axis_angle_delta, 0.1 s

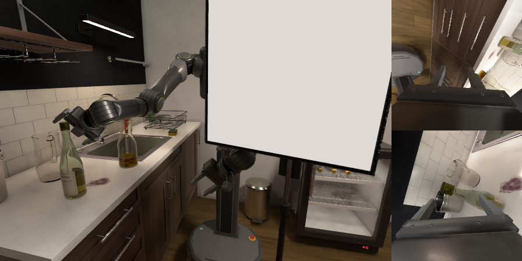R 644 -488 1181, -23 -89 -39, -45 46 -77, 109. L 548 -37 971, -14 -71 -69, 20 -70 68, 55. Camera 1213 131 1359, -94 -26 -24, -26 96 -1

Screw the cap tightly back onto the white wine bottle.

right position: -0.2 0.4 -1.5; rotation: -0.18 0.68 0.71 9.2
left position: 0.0 0.0 0.0
